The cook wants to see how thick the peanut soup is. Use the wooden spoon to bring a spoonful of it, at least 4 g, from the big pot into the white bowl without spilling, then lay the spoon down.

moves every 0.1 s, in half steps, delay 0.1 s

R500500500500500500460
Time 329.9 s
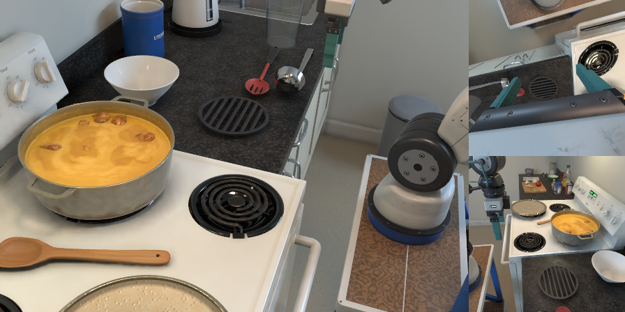C536 R555616507500600500469500405110

R495502496500500500460
R489504489499498502460
R477508476501498503500
R462514461500496504472
R447520449502494507500
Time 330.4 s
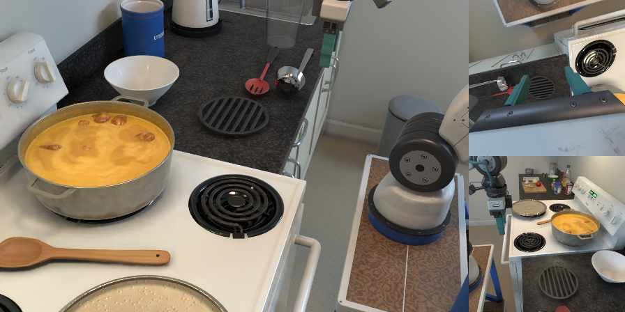C536 R551618503499600501470500404070

R436524438501492509500
R430526432500492511500
R426528430500492511500
R426528430500492511500
R425528428500492511500
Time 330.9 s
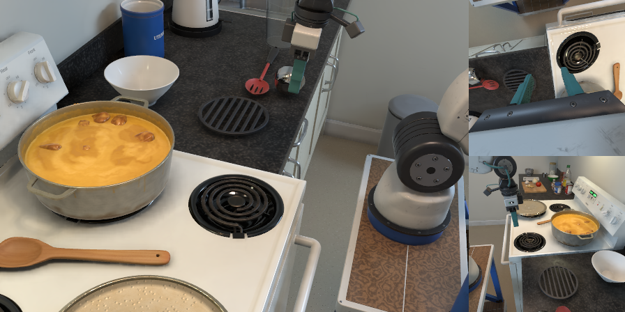C536 R532625486491600502477500403055

R425526428500492511500
R426526430500492511500
R426526430500492511500
R426528430500492511500
R426528432501492509500
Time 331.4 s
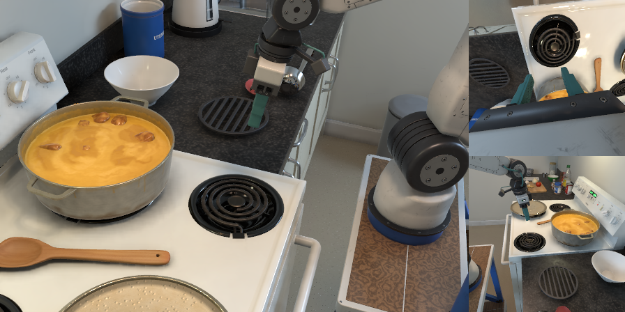C536 R512632466482598502485499401055

R424528431501492509500
R423530433500492511500
R422532435500492511500
R422532437499492508500
R419532438501494509500
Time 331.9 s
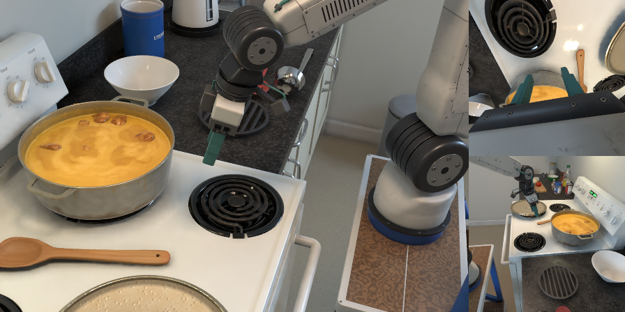C536 R492641447474596501492499400055

R420534441501494509500
R419536443501492509500
R419536444501494509500
R419536444499494508500
R425534451499494508500
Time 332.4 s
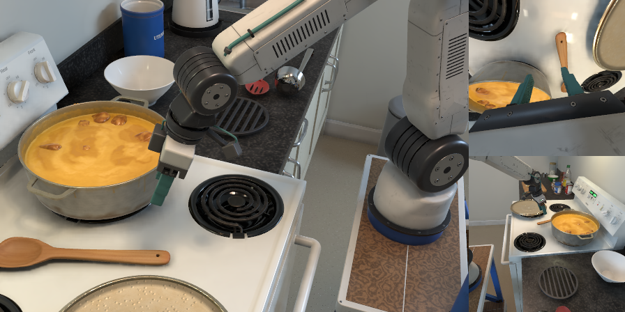C536 R470650431467594501498500400055

R434528459500496506500
R451520472500496504500
R468514483
R484506492
R495502496499500502500
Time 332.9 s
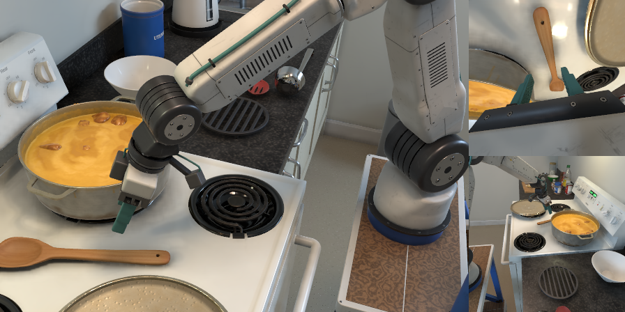C536 R457656422463593500502500400055

hold
hold
R497502501
R494508500
R488520497
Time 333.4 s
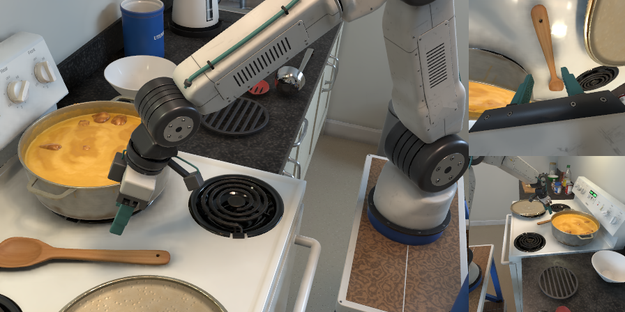C536 R456657422463593499502500400055

R481538495
R473552492
R469558492
R471556493
R478550496
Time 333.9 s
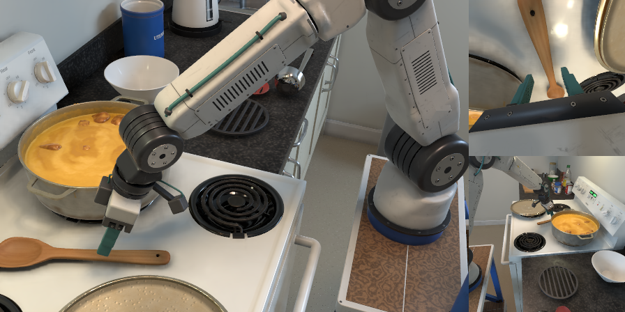C536 R449669420463593499502500400055

R484542498
R487532499
R494524500
R497510501
hold
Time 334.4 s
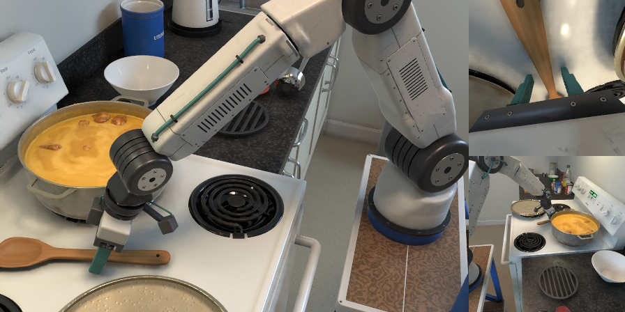C536 R446679419463593499502500400055

hold
R500502500500500500460
R500502500500500500460
R500502500500500500460
R500502500500500500460
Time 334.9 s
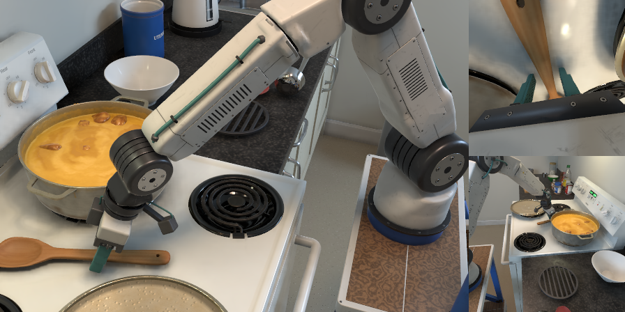C536 R445679419463593499502500400048

R499502497500500500477
hold
R500502500
hold
hold
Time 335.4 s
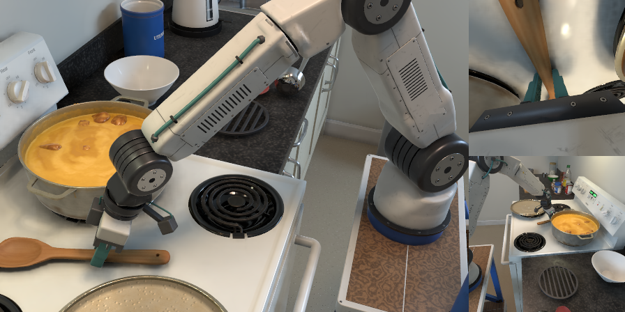C536 R445679419463593499502500400023

hold
R500502500
hold
hold
R500492500
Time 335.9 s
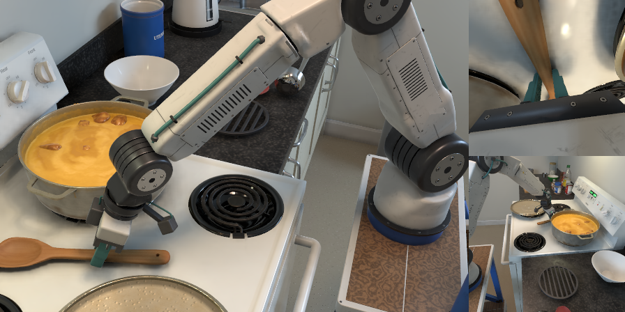C536 R445679419463593499502500400023

R500480500
R501458498
R503440499
R503422499501500498500
R503414499
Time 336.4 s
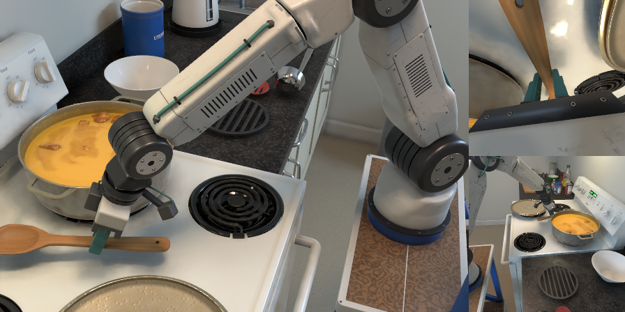C536 R446668419463593500501500400023

R504408501499500497500
R505410504499500497500
R508420507500500496500
R509432510498500495500
R509452510
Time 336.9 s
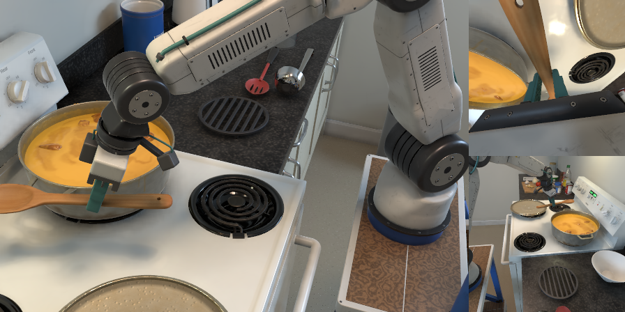C536 R447645420466594499502499400023

R506472507499500497500
R503488503
hold
hold
hold
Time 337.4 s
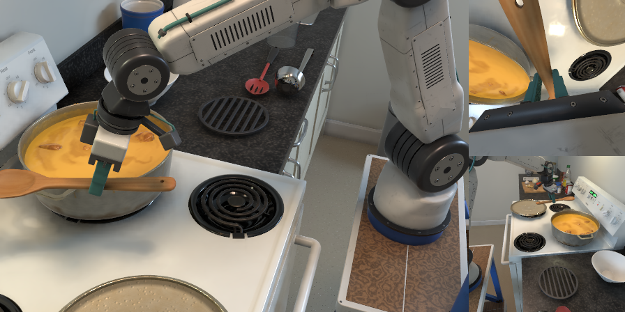C536 R448639422468595498501498400023

R503498508
R510496519499500497500
R519494533498500495500
R528492550498500493500
R536490568498500488500
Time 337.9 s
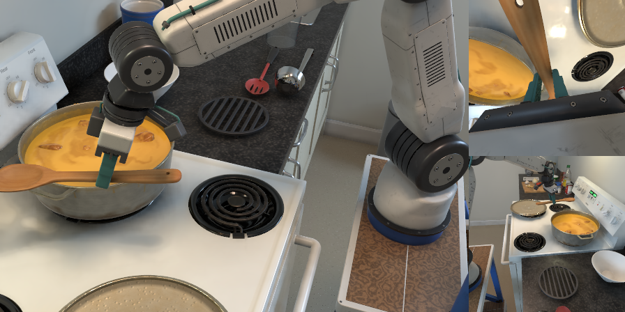C536 R451639427470595497501497400023

R541486581497500486500
R544486584497498486500
R544488584499498487500
R538496577500500485500
R532506566498500484500
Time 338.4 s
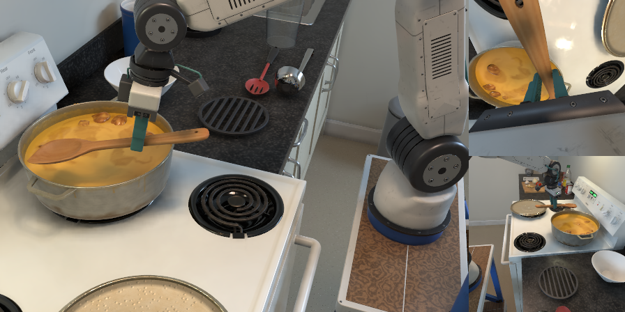C536 R463636449483598494502495400023

R522518547498500482500
R514530529501500481500
R505538515500500483500
R499538508501500486500
R494536504501500492500
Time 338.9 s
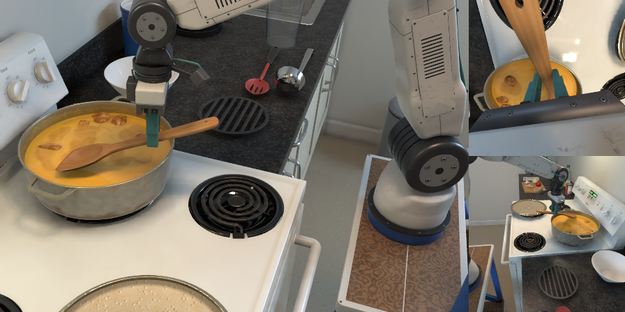C536 R467643459499600493501493400023

R491532501
R489526500
R486524499
R485518500500500504500
R485514500500500506500
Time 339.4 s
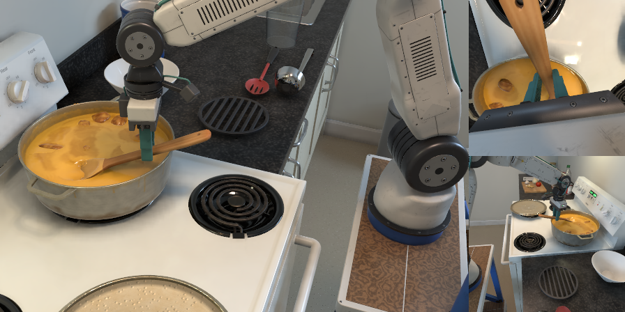C536 R464650459501600494501494400023

R487508499500500506500
R487504499500500506500
R494500500499500508500
R500498500499500508500
R503496499502500507500
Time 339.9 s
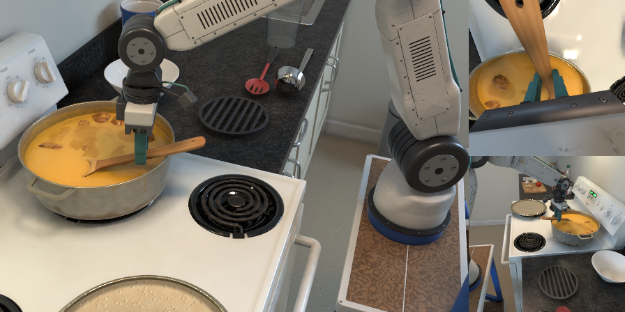C536 R461652459494600493501493400023

R503496499500500506500
R502496501500500506500
R502496501500500506500
R503496499500500506500
R502496501499500508500
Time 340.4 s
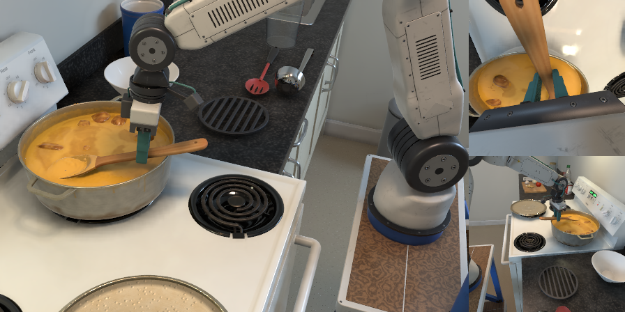C536 R461652459488599493502493400023

R502496501499500508500
R502496501500500506500
R502496501502500507500
R500496500501500509500
R503494499499500513500
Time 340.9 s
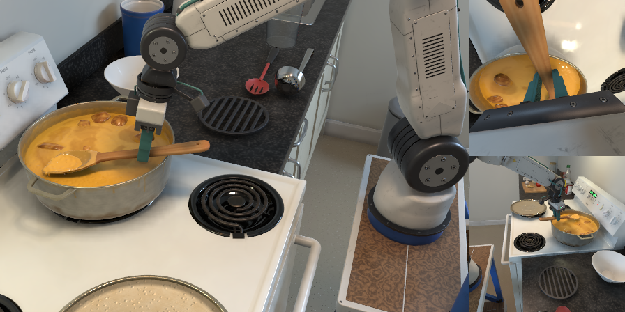C536 R462651459480598493502494400023

R502494501499500514500
R502492501499500514500
R500492500499500514500
R500492500500500515500
R500492500500500515500
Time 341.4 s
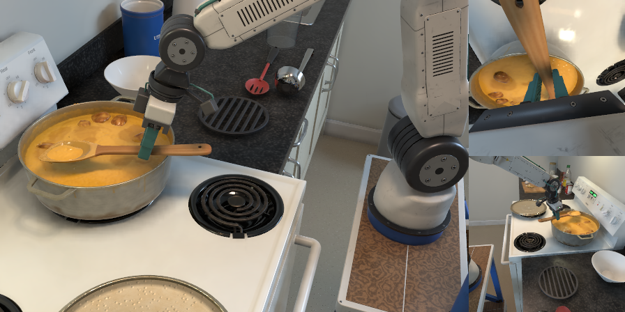C536 R462649459468594492503493400023

R500494500500500511500
R500496500499500508500
R500498500
hold
hold
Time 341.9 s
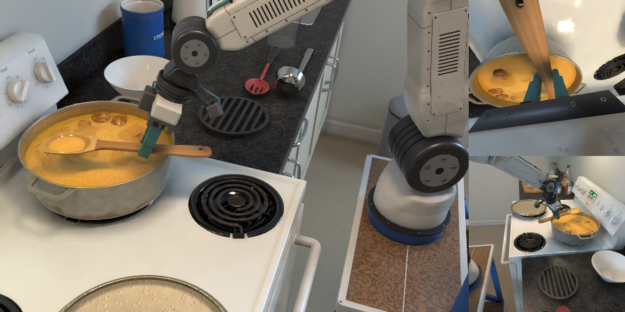C536 R462648459460591492504493400023

hold
hold
hold
hold
hold
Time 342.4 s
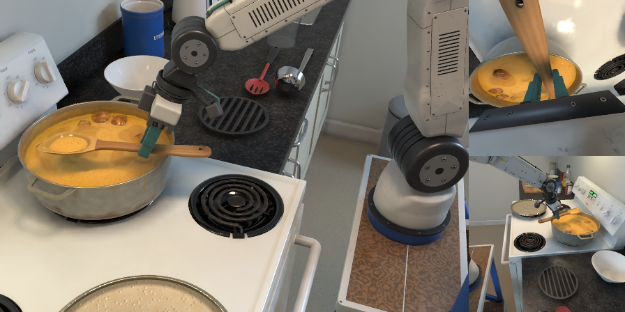C536 R462648459460591492504493400023

hold
hold
hold
hold
hold
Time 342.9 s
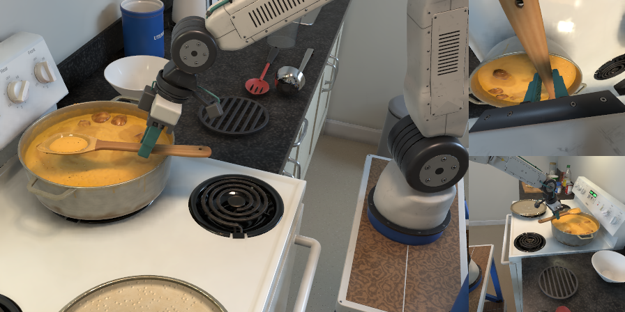C536 R462648459460591492504493400023

hold
hold
hold
hold
hold
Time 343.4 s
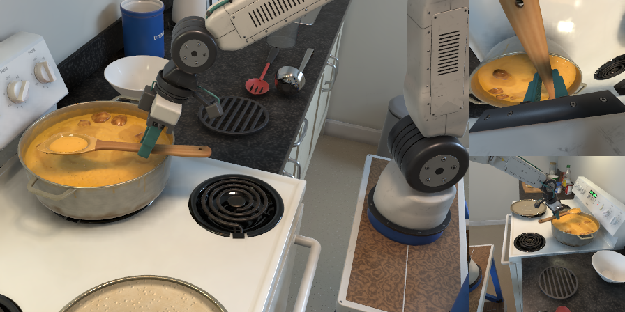C536 R462648459460591492504493400023

hold
hold
hold
hold
hold
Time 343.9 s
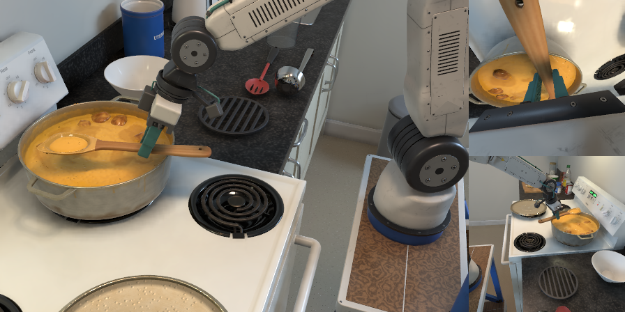C536 R462648459460591492504493400023

hold
hold
hold
hold
hold
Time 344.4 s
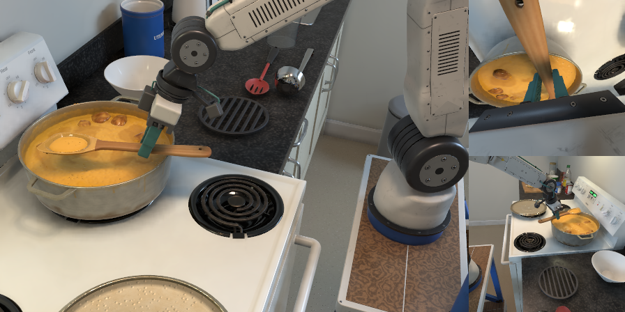C536 R462648459460591492504493400023

hold
R500498504
R503496508499502502500
R504496512
R506494517502502501500
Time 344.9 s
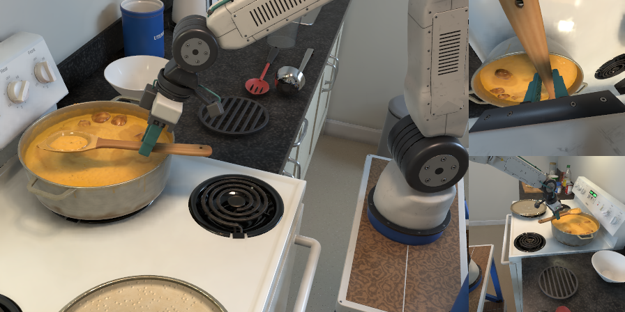C536 R463647460460591492503493400023

R508492523
R511490528500504500500
R510492536500506500500
R512490541500504500500
R514490546500504500500
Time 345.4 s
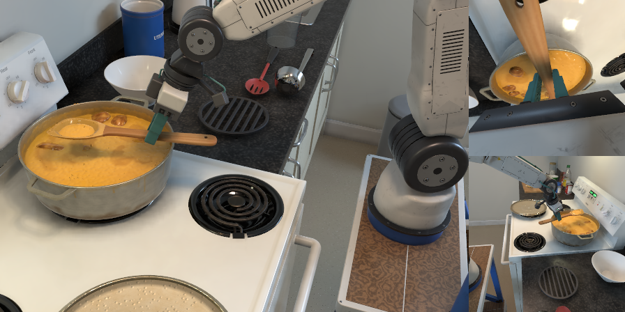C536 R464646467460591494500493400023

R515492549500506500500
R516494552500508500500
R516496553502506501500
R516498553502506501500
R517498554500506500500
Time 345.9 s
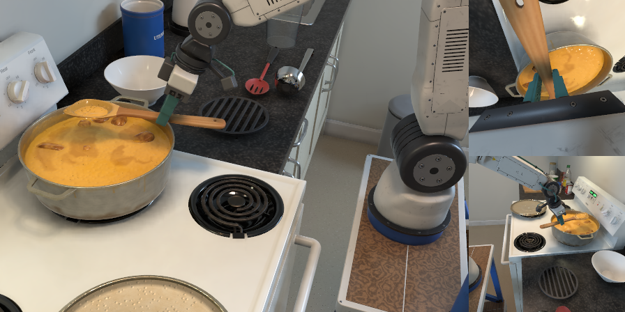C536 R469644483460591496494493400023

R517498556500506500500
R515500555500506500500
R516500553500508500500
R516500553502508501500
R517500554502506501500
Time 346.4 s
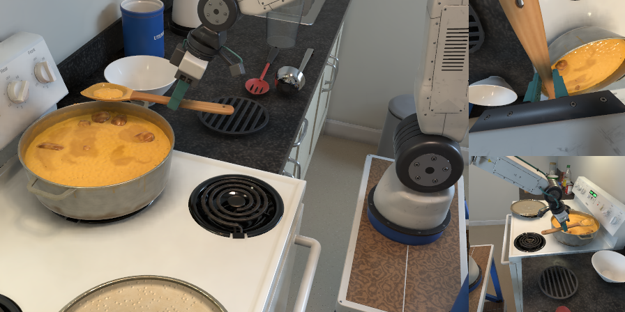C536 R473644498459591498488493401023

R517500554500506500500
R515498555500506500500
R515500555500506500500
R516504553500506500500
R516508553502506501500
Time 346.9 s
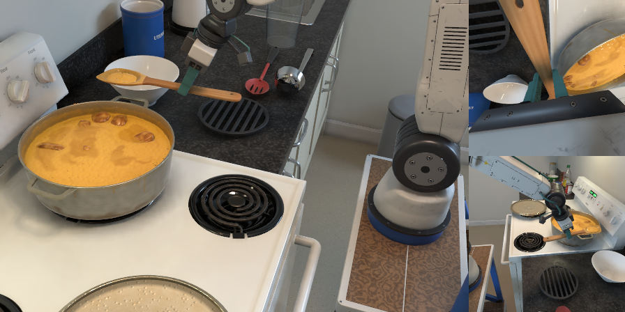C536 R478644513459591500483493402023

R515512555502506501500
R515514555500508500500
R516516553500508500500
R516516553500506500500
R514516553502506501500
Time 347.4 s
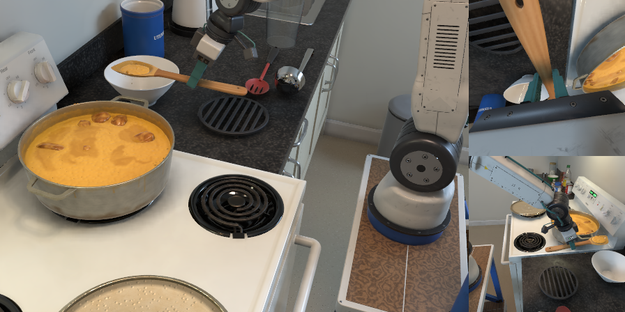C536 R482648528459591503476493403023

R513516550502506501500
R512512546500506500500
R511510543500504500500
R511506537500504500500
R509506532500504500500
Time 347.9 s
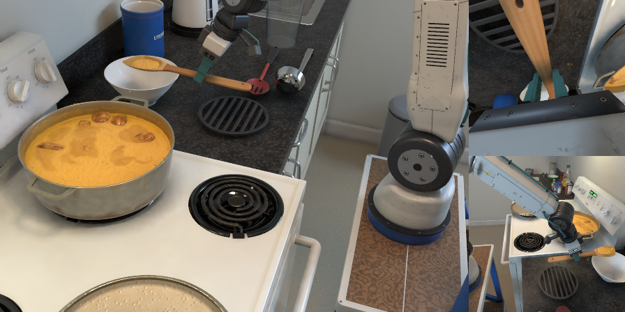C536 R485652541460591505472493404023

R508502524
R505500519502502501500
R503498514
R501500509500502500500
R500500504
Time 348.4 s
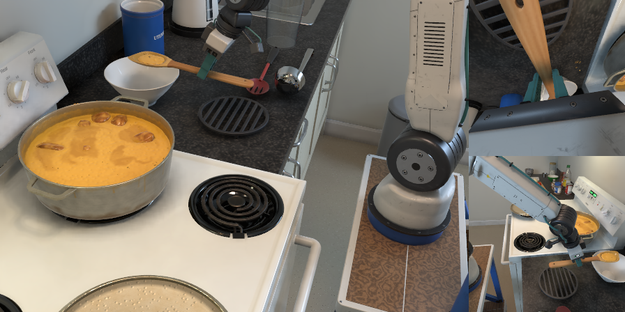C536 R487652547460591506470493405023

hold
hold
hold
hold
hold
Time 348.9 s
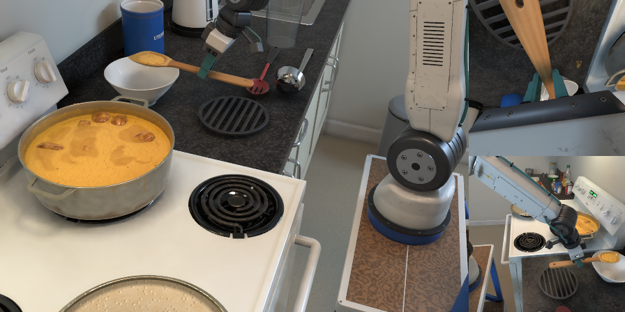C536 R487652547460591506469493405023

hold
hold
hold
hold
hold
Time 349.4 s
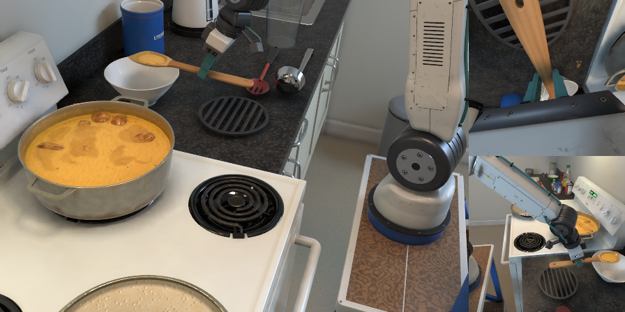C536 R487652547460591506469493405023

hold
hold
hold
hold
hold
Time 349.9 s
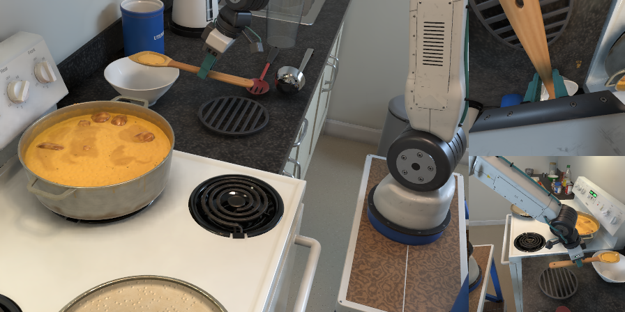C536 R487652547460591506469493405023

hold
hold
hold
hold
R502498501499500497500
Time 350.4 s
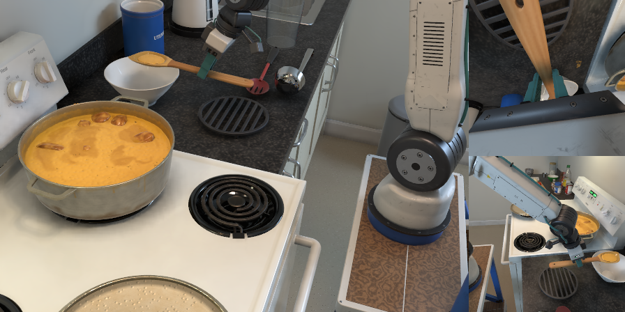C536 R487652547460591506469493405023

R502494501498500495500
R500492500496500488500
R500490500495500481500
R497488501492500477500
R496484500491500475500
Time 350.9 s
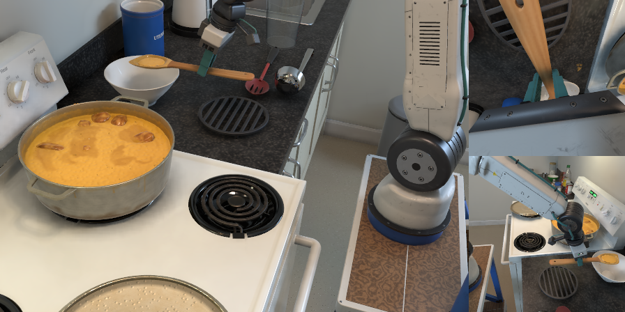C536 R487651547469595504468493405023

R495484502491500473500
R495482502493500474500
R492482503493498474500
R490482505494498472500
R488482508496496473500
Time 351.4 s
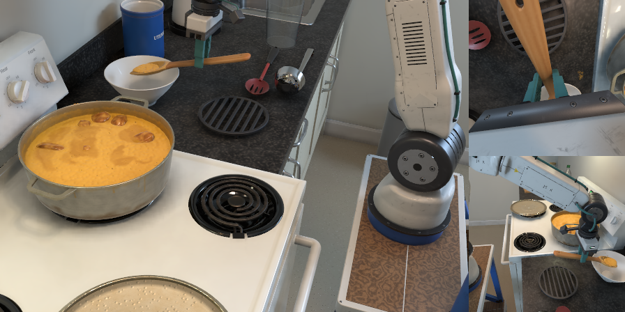C536 R485646548497600495467495406023

R488480508498496473500
R486480509498496471500
R484482509498494471500
R482484508498494473500
R482484508498496473500
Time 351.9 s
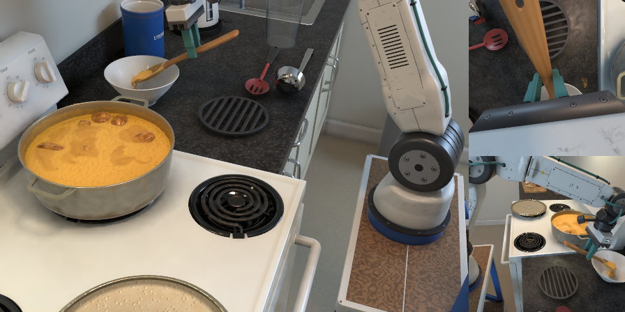C536 R482641550522597494470500405023

R482488508497498475500
R483490506498498478500
R490492505500498485500
R493496502499498491500
R497496501
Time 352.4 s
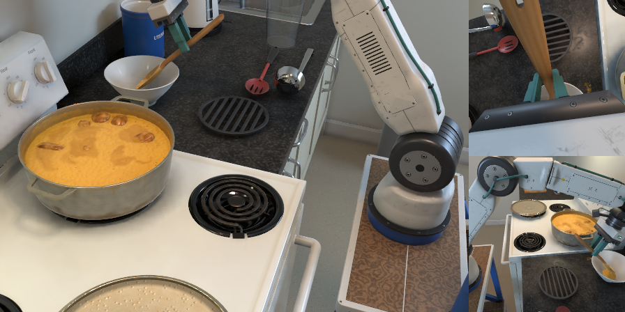C536 R477637552543590493474505404023

hold
hold
hold
R500500500
hold
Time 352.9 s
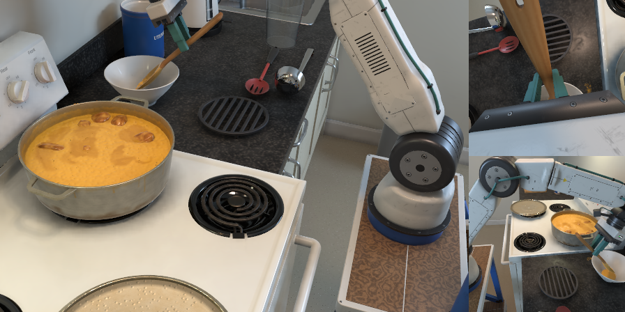C536 R477637552544590493474505404023

hold
hold
hold
hold
hold
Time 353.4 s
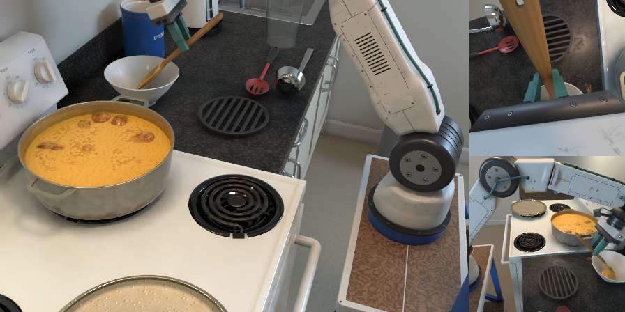C536 R477637552544590493474505404022

hold
hold
hold
hold
hold
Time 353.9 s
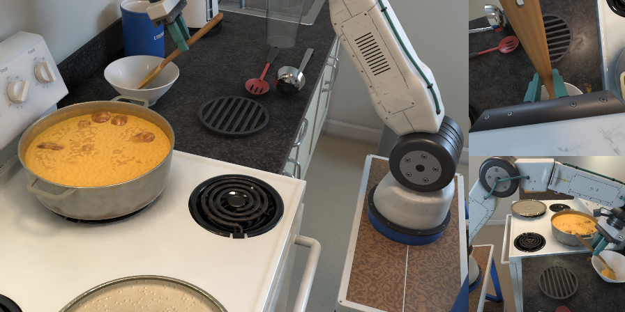C536 R477637552544590493474505404022

hold
hold
hold
hold
hold
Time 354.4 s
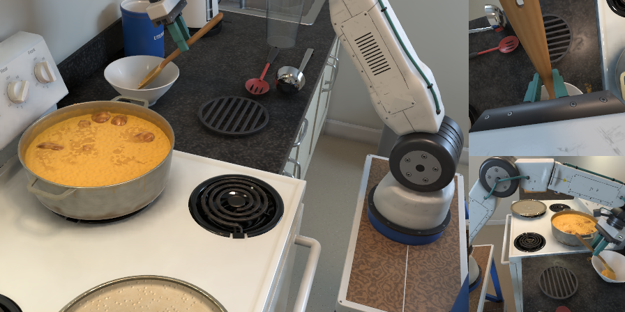C536 R477637552544590493474505404022

hold
hold
R504500500500500504500
R509500499501500509500
R517500496503500519500
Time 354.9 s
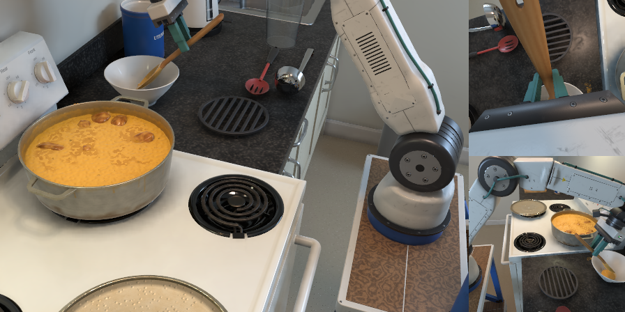C536 R478638552542591493474504404022

R522504494504500527500
R524504492504502534500
R522508494506502535500
R522508494506502535500
R520510493505502536500
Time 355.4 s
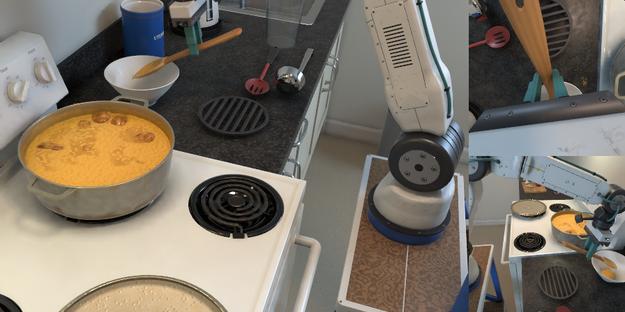C536 R483639551518598496472502404022

R516510491505500536500
R510510485506500535500
R502506468505498532500
R494500450504496527500
R488496433501496524500
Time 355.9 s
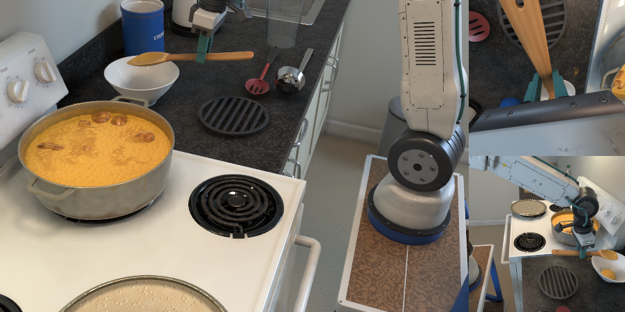C536 R486642545482598501473496404022

R483494422500494522500
R480494415502494518500
R475494411501494513500
R472494407500494511500
R471496405502494507500
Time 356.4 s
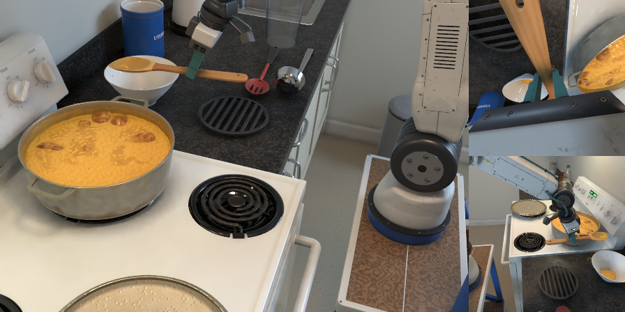C536 R481641525467594502478494403022

R470498402501492503500
R468500401500492500500
R467500403500494500500
R468498401499494502500
R468498401499494502500
